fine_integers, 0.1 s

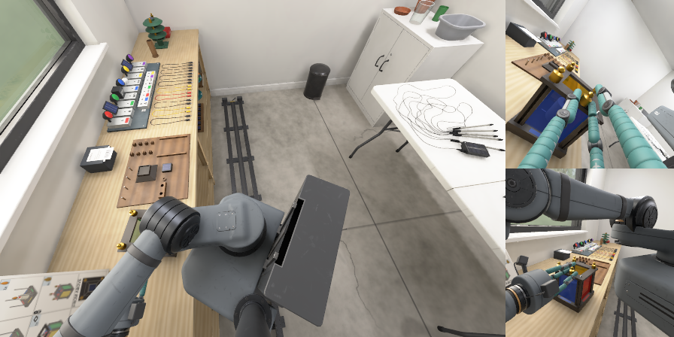R 347 180 176, 43 -90 0, -8 -4 100, 35. Base. Camera -31 107 838, 23 -48 -85, -90 -43 0
34716,18042,17586,15584,2756,4151,3474,0,0,0

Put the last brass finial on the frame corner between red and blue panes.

34688,18045,17538,15585,2759,4144,3726,-8,0,1
